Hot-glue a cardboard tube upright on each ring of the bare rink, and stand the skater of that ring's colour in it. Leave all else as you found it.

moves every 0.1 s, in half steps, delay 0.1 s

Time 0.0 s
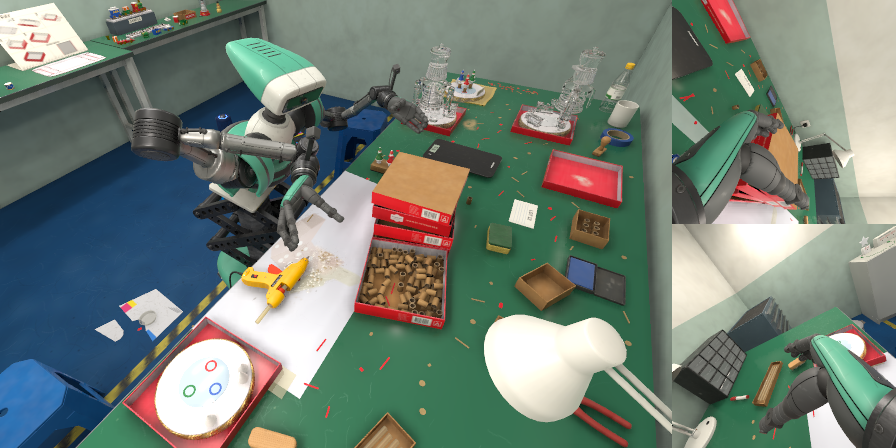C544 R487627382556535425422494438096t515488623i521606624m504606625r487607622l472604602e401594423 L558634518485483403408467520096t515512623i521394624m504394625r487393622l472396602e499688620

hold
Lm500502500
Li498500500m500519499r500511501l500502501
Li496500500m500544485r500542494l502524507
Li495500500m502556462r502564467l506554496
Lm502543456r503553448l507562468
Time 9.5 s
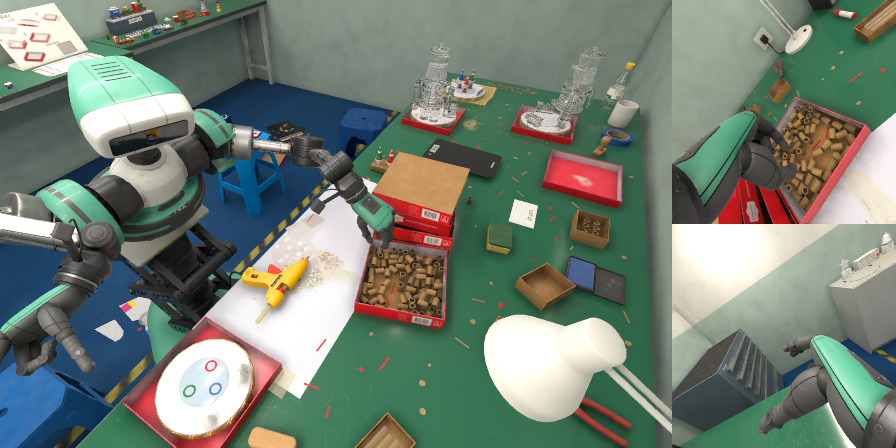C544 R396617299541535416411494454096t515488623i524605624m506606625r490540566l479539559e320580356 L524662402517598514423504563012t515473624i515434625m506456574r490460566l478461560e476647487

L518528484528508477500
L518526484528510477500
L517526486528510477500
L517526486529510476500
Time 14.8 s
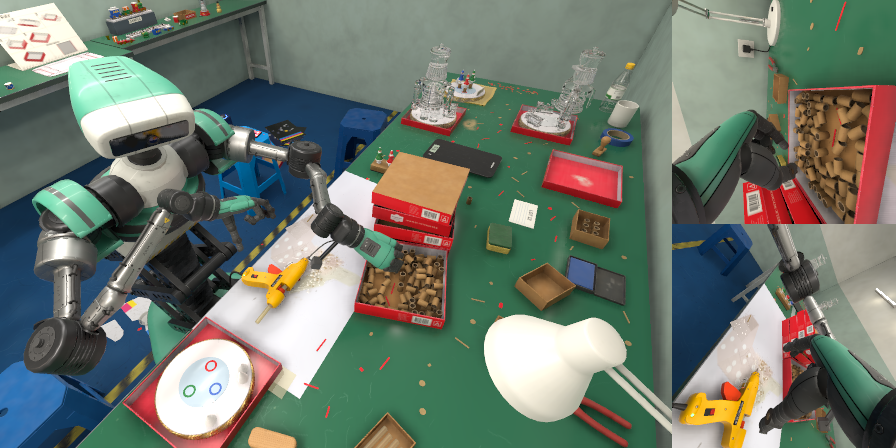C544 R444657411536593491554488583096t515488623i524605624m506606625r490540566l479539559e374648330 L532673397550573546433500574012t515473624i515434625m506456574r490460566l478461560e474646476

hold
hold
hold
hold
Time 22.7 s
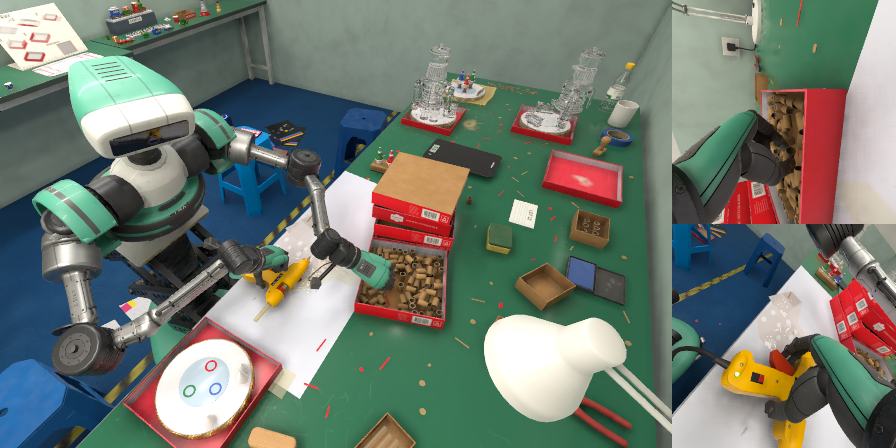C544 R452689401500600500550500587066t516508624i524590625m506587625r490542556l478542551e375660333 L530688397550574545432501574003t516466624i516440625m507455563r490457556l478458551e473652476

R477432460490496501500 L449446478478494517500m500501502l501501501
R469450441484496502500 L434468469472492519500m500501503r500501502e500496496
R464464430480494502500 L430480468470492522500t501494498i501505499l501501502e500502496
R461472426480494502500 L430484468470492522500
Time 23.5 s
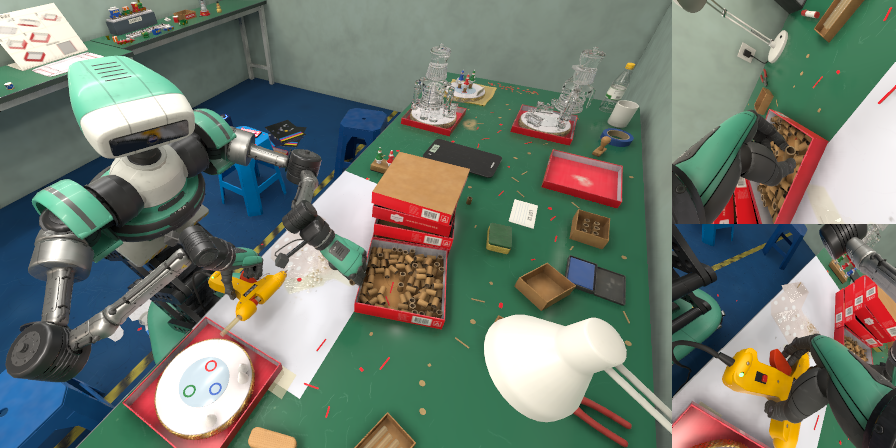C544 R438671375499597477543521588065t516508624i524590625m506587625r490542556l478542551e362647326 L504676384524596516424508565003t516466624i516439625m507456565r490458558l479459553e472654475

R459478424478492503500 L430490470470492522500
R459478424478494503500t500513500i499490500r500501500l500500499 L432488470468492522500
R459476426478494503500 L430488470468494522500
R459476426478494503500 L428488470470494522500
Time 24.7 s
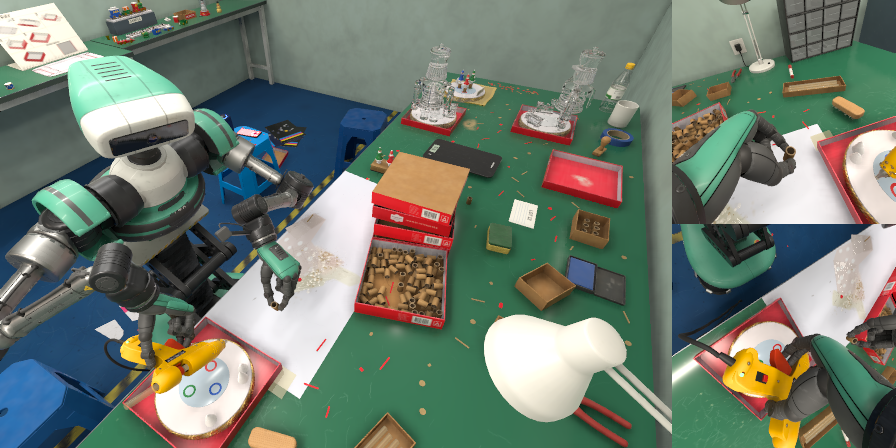C544 R413658327501578438530559575065t516508625i524590625m506587625r490543556l478542551e333638324 L458669363482587454411506545003t516466624i516439625m507456565r490458558l479459553e462673468

R461478428480494500500 L430492470470494522500
R465480438482494502500 L436492473474494519500e472528487
R472484449486496502500 L447494478478494515500
R482488468490498501500 L464496486485496510500
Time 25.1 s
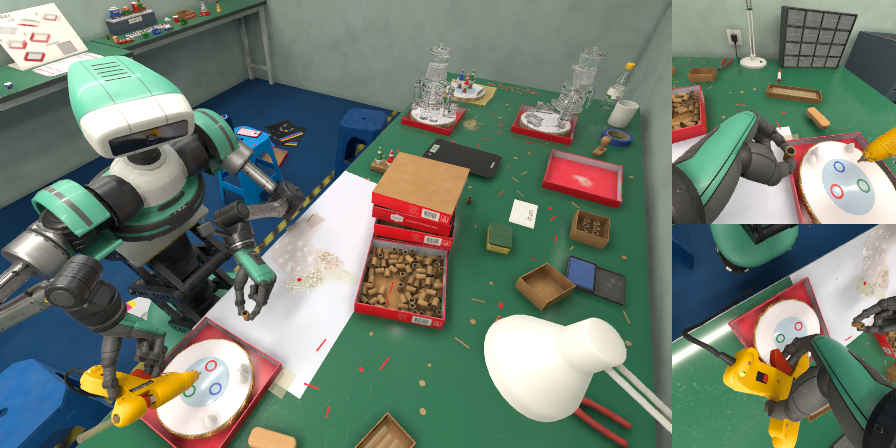C544 R405653312504570428526569568065t516509625i524590625m506587625r490543556l478542551e325636326 L444666356473572436409501540003t516466624i516439625m507456565r490458558l479459553e456679465

R492494487t499512499i499489500
hold
hold
hold
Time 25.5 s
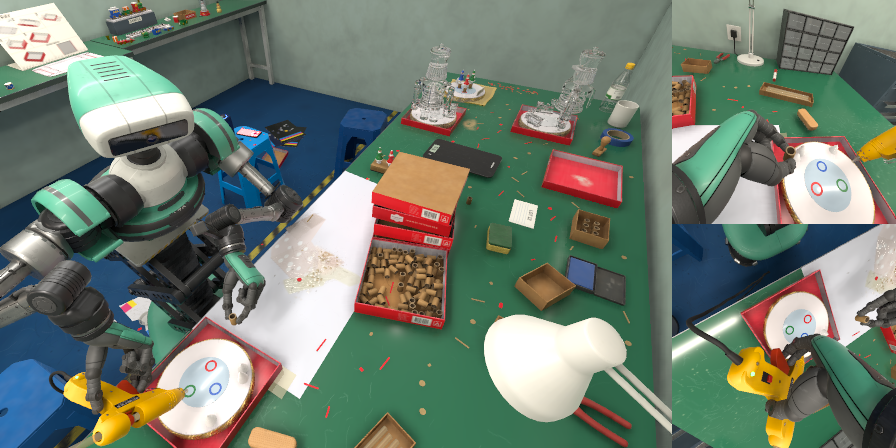C544 R403653309504567426526571566063t515510624i524591625m506585625r490543556l478542551e324635326 L441666355471568433408500539003t516466624i516439625m507456565r490458558l479459553e455681465

Rt501509500m500498500
hold
hold
Rt501511499i498488500
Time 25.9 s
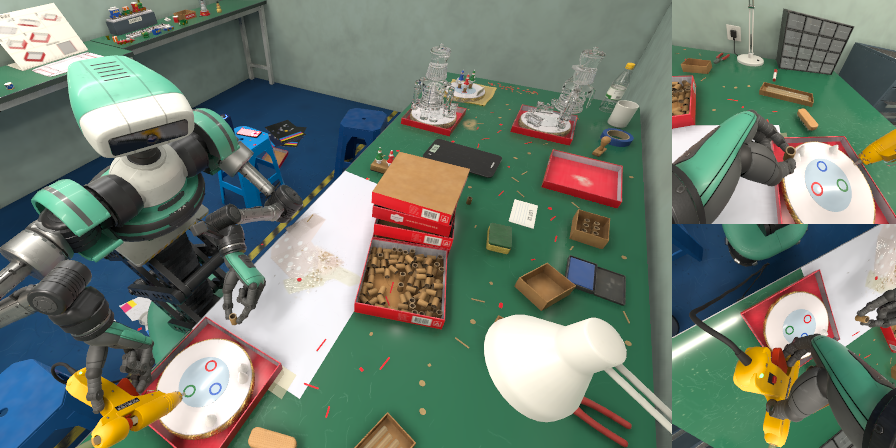C544 R403652309504567426526571566063t515510625i524591625m506584625r490543556l478542551e324635326 L441666355471568433408500539003t516466624i516439625m507456565r490458558l479459553e455681465

hold
hold
hold
hold
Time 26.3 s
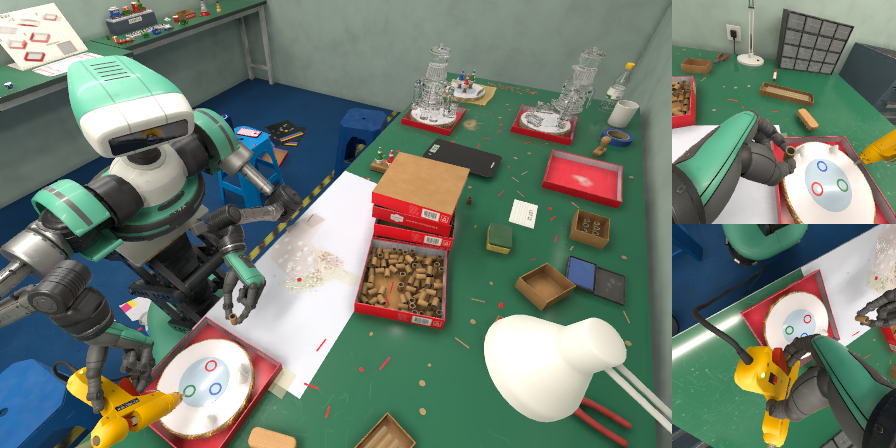C544 R403653309504567426526571566063t515510624i523591625m506584625r490543556l478542551e324635326 L441666355471568433408500539003t516466624i516439625m507456565r490458558l479459553e455681465

hold
hold
hold
hold
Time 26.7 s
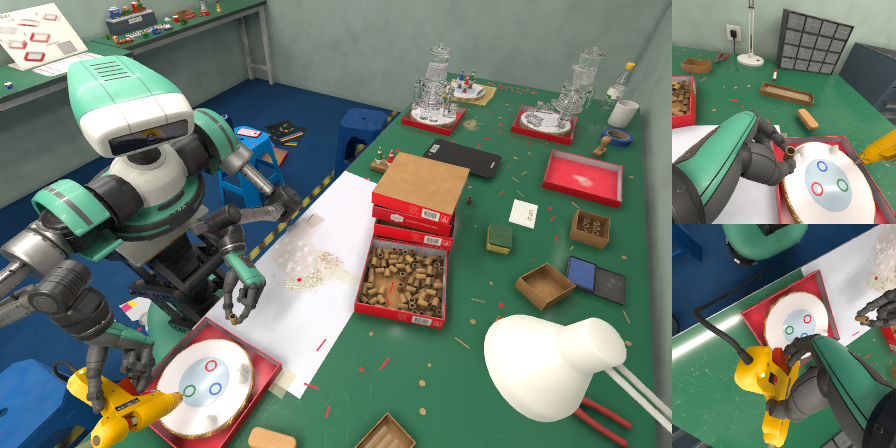C544 R403653309504567426526571566063t515510624i523591625m506584625r490543556l478542551e324635326 L441666355471568433408500539003t516466624i516439625m507456565r490458558l479459553e455681465

hold
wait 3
R497500508 L487510491500504500500
R494504515 L475520479500508500500
R490508521498498500500 L462532468502512500500
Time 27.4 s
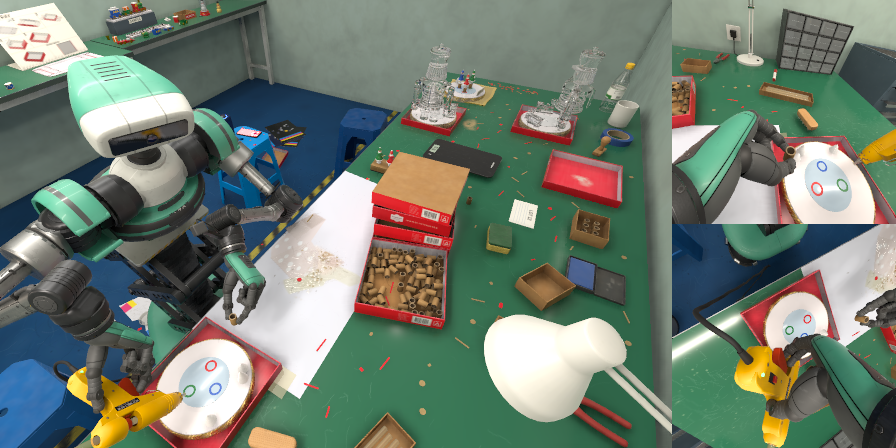C544 R403653310504567426526571566063t515510624i523591625m506584625r490543556l478542551e323635326 L440668354470568433409500541003t516466624i516439625m507456565r490458558l479459553e454681464

R489510523 L455538461504514500500
R489510525 L449542458504516498500
R489510523 L453542459502514498500t501495499i501507498e485502476
R490508521 L460536466502512500500t501494498i501508497
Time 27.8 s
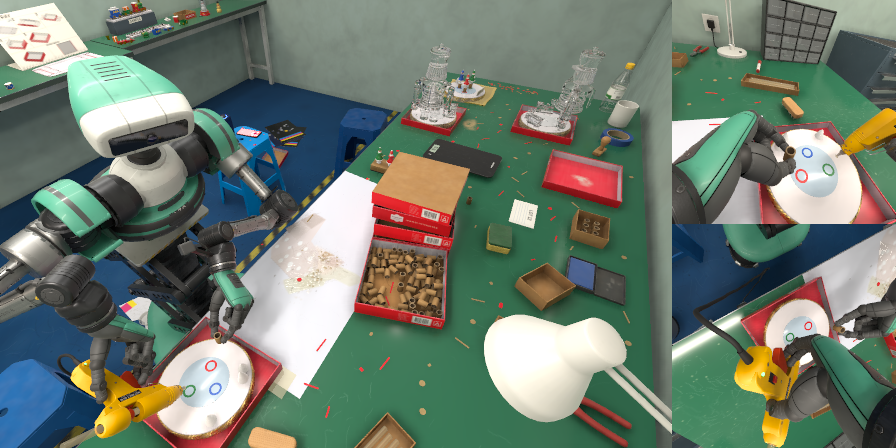C544 R401655314504567426525571566063t515510624i523591625m506584625r490543556l478542551e320635327 L430676346464570438413500550003t516466624i516439625m507456565r490458558l479459553e450682459

R494506517 L471526475502510500500t501492498i501509497m500499499r500499499l500499499
R497502510 L482512486t501490497i501510497m500499498r500499498l500499498
Lt500494499i500505499
Lt500495499m500501500l501500500
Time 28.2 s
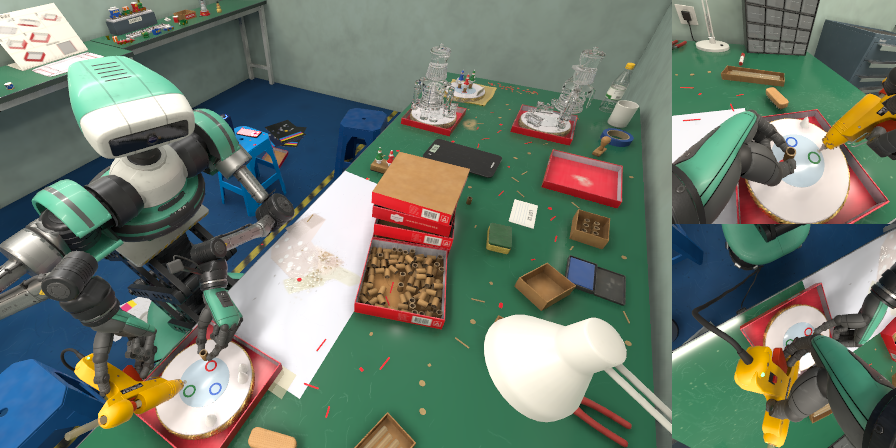C544 R400657317504567426525571566062t515510624i523591625m506584625r490543556l478542551e319635328 L425680341461571441416500555003t516466624i516440625m507455564r490457557l478458552e449682457

R500498502500500498500 Lr500501501
Lm500500502
Ll500501501
R498496500
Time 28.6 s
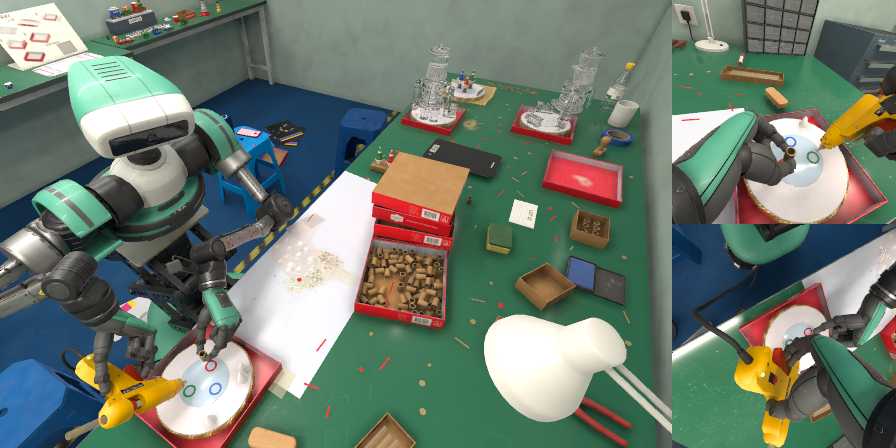C544 R400657317505567426526571566062t515510624i523591625m506584625r490543556l478542551e319635328 L425680341461571441416500555004t516467624i516440625m507456565r490458558l479459552e449682457

hold
hold
R500500500
R498514496
R497528492
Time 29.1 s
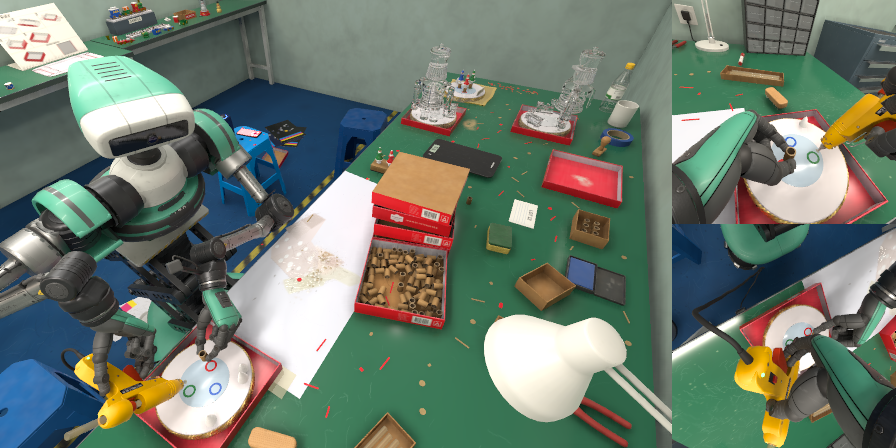C544 R400657317505567426526571566062t515510624i523591625m506584625r490543556l478542551e318635328 L425680341461571441416500555004t516467624i516440625m507455566r490458558l478460553e449682457

R497522492
hold
hold
hold
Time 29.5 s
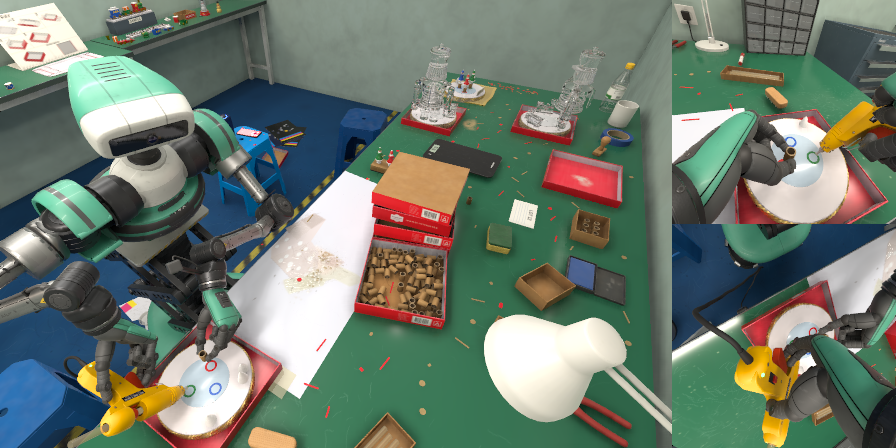C544 R400661315505567426526571566062t515510624i523591625m506584625r490543556l478542551e316634329 L425680341461571441416500555004t516467624i516440625m507455566r490458558l478460553e449682457

hold
Rt502521498i499482500m500492499r500500501l501500501
Rt504536492i499474498m500485496
R500498502t504542489i498471497m499482495
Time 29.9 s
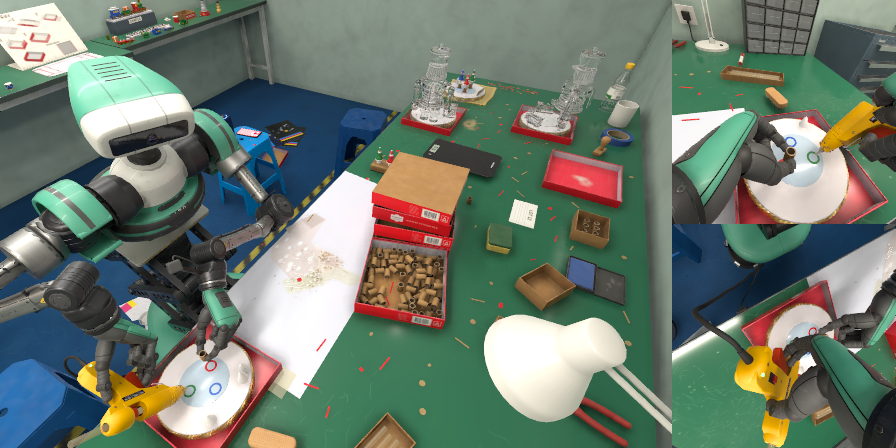C544 R400661315505567426526571566062t515510624i523590625m506584625r490543557l478542551e316634329 L425680341461571441416500555004t516467624i516440625m507455566r490458558l478460553e449682457

Rt504544487i498469496m499480494r500500499
Rm499479494
hold
Rr500501499l500500499
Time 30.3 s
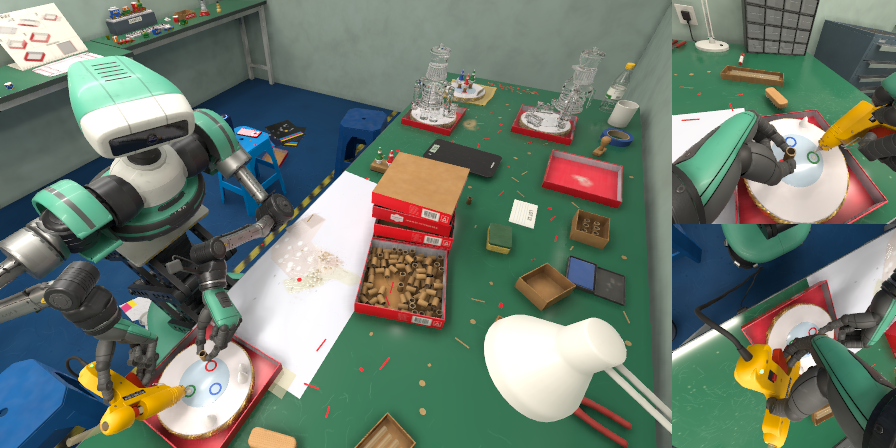C544 R400661315505567426526571566059t516513624i523589625m505584625r490543556l478542551e316634329 L425680341461571441416500555004t516467624i516440625m507455566r490458558l478460553e449682457

hold
hold
hold
hold
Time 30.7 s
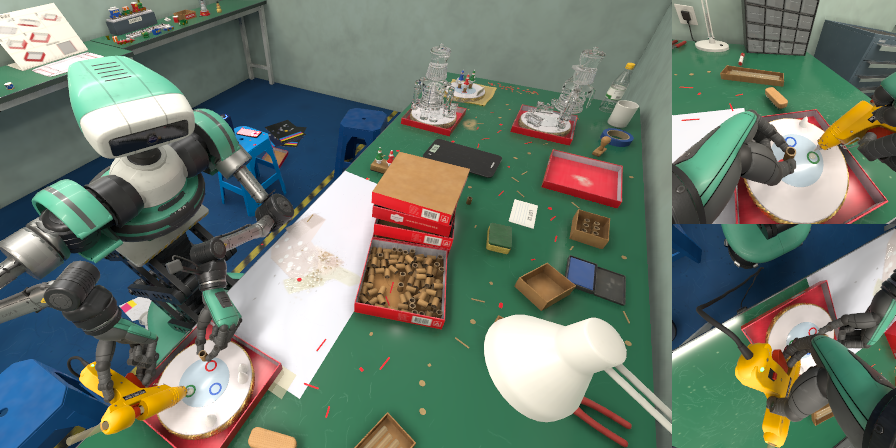C544 R400661315505567426526571566057t516514624i523588625m505584625r490543556l478542551e316634329 L425680341461571441416500555004t516467624i516440625m507455566r490458558l478460553e449682457

hold
hold
hold
hold
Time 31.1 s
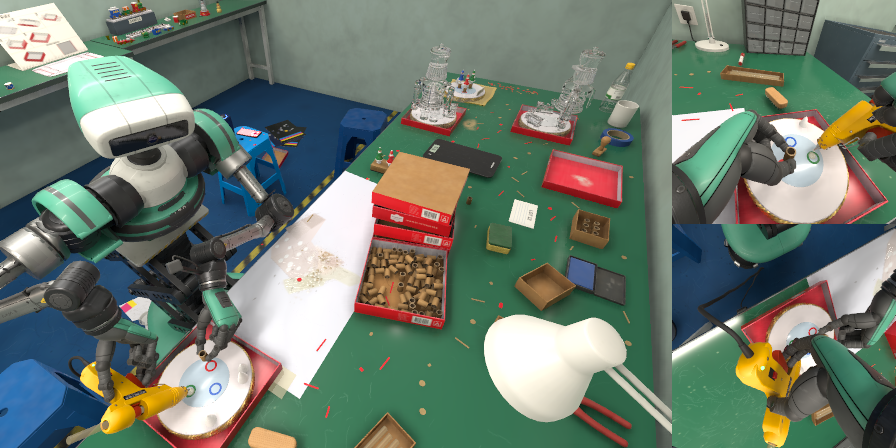C544 R400661315505567426526571566056t516514624i523588625m505584625r490543556l478542550e316634329 L425680341461571441416500555004t516467624i516440625m507455566r490458558l478460553e449682457

hold
hold
Rt502536489i499476497m500482495
R498494500t501528494i499480499m501486497 L498500498
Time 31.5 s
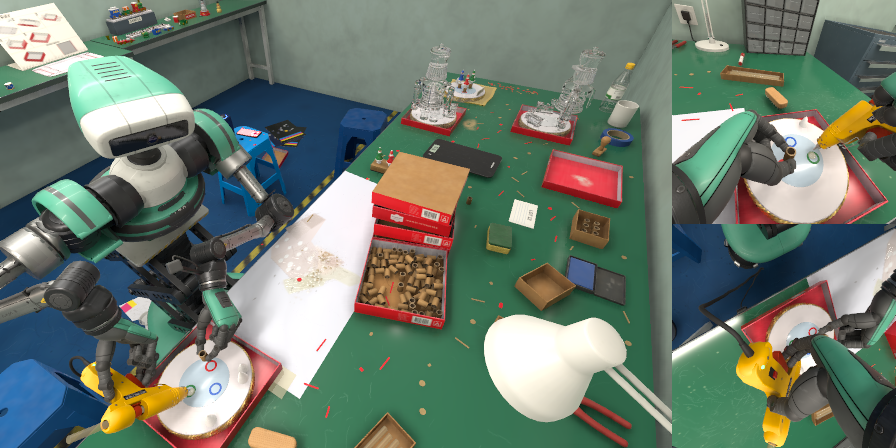C544 R400661315505567426526571566055t516515624i523587625m505583625r490543556l478542550e316634329 L425680341461571441416500555004t516467624i516440625m507455566r490458558l478460553e449682457

R498482496t500522496i499483499m501489498 L490500485
R497468490t500518497i499485499m500490498 L482498470e499480474
R502456482t500516498i498486500 L475498459e504464465
R511452475t501515498i498487500m500491498 L475500455500500500500e504460461
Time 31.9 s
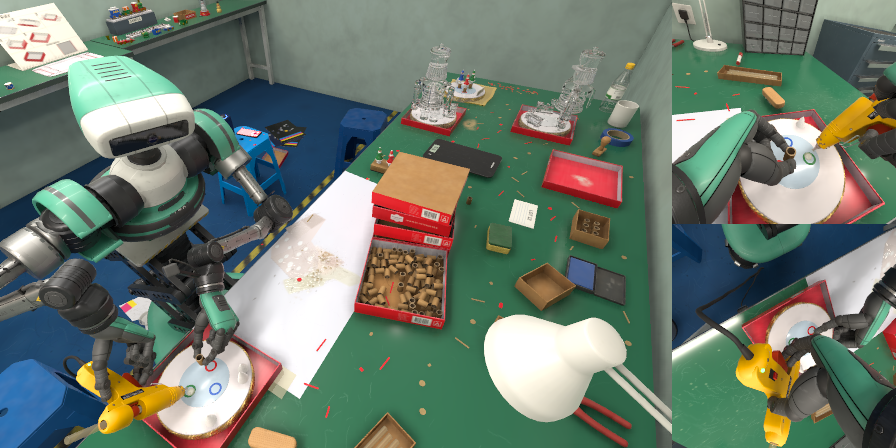C544 R399657314505567426526571566058t514513624i524588625m506584625r490543556l478542550e318634328 L422680337461571441416500555004t516467624i516440625m507455566r490458558l478460553e448679452

R528452467t502515498i499488499m500493498e548502482 L473506457e500464464
R540458461t502514499i499487500 L478514462500500502500t500493498i501507498e501468470
R538466463m500494499 L487522475t500494498i501506498e506472483
R527476475500500502500t501514499i499487500 L493526489t500493498i501508498m500500499e511480495
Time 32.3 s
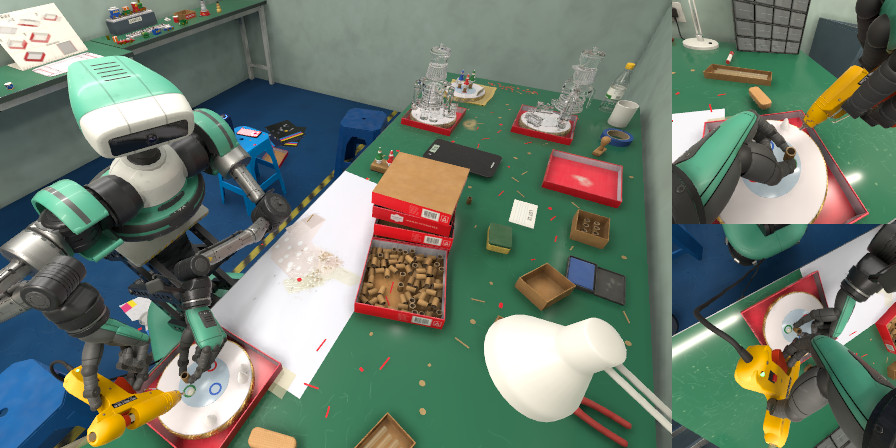C544 R405648307505567426526571566060t515511624i523589625m506583625r490543556l478542550e329635325 L417683328461571441416499555004t516466624i516440625m507455566r490458558l478460553e449672446

R515484486i499486499m500495499 L498518498t500495498i501506498e508490501
Rt501514499i499486500 Lt500495499m500501500e504496502
Ri499488500 Li501505498m500500501
Rm500496499
